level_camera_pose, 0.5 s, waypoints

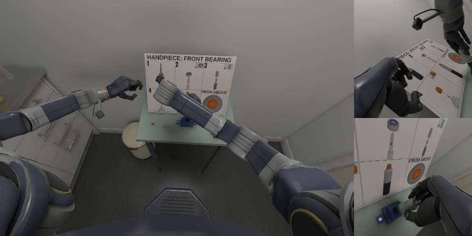R 54 574 394, 0 100 0, 84 0 54, 23, tips 15 27 125, 21 65 125, 4 64 125, -12 63 122, -28 65 109. L -174 530 466, 62 71 34, -62 71 -34, 16, tips 17 -25 106, 17 -69 108, 6 -43 75, -10 -40 66, -22 -39 59. Base. Head 3 58. Camera 693, 0 85 52, 100 0 0
R513644349500600500584500554023t500500500i500500500m500500500r500500500l500500500 L457633366562571534438571466016t500500500i500500500m500500500r500500500l500500500 B500500500 E500500

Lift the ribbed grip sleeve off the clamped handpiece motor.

R513644348500600500539500592005t501518495i500492498m500496499r500497500l500497500 Lt501500500m500500499r500500499
